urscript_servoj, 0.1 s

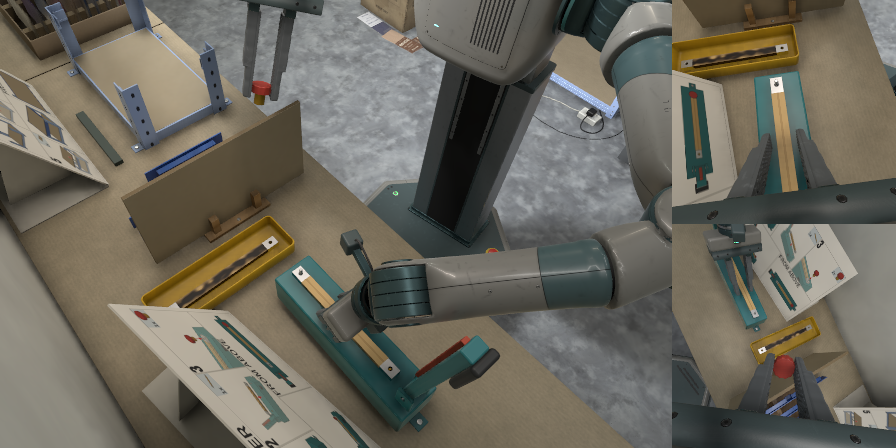R joints 105 35 -74 120 -92 97 -144, 571 -110 363, 43 10 -90, 69 -67 25, 28. L joints 89 35 -99 83 -67 64 -59, 669 117 87, -8 -45 -89, -99 17 0, 36. Torso joints 726. Base. Camera 962 343 862, -45 -35 -82, -64 77 2
servoj([1.8387, 0.6067, -1.2831, 2.0863, -1.6001, 1.6997, -2.5132]) # right
rq_move(200) # right
servoj([1.5455, 0.6115, -1.7243, 1.4501, -1.1627, 1.1251, -1.0253]) # left
rq_move(183) # left
set_torso([0.726])
set_base([0.000, 0.000, 0.0000])

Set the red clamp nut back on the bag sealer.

servoj([1.7768, 0.5312, -1.3299, 2.0019, -1.6228, 1.6822, -2.5247]) # right
rq_move(254) # right
servoj([1.5583, 0.6141, -1.7198, 1.4560, -1.1576, 1.1364, -1.0179]) # left
set_base([0.000, 0.000, 0.0001])
